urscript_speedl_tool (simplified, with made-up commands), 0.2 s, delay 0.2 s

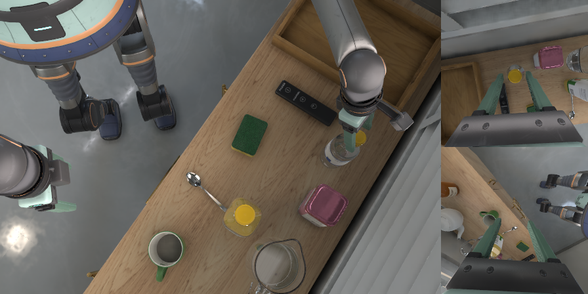R -261 690 85, 0 100 1, -19 -1 98, 59. L 284 817 205, 27 94 -22, -62 0 -78, 49. Camera 1039, 0 98 22, 100 0 0

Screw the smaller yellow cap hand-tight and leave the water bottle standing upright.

right: speedl(in_tool([0.000, 0.000, 0.000, 0.00, 0.00, 0.00]), a=5)
right: rq_move(67)
left: speedl(in_tool([-0.012, 0.010, -0.103, 0.04, 0.49, -0.10]), a=5)
left: rq_move(85)
